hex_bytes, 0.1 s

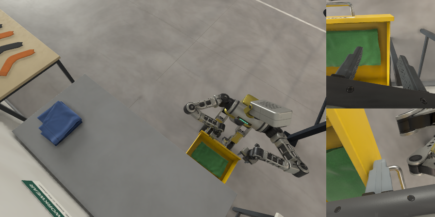R 517 1473 419, -6 100 -7, 69 9 72, 0. L 681 1304 207, 0 100 0, 59 0 -81, 62. Base. Camera 2217, 5 91 42, 100 -6 0

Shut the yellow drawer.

7F779181B88A7F37FDFFF800800800800800800701800800800
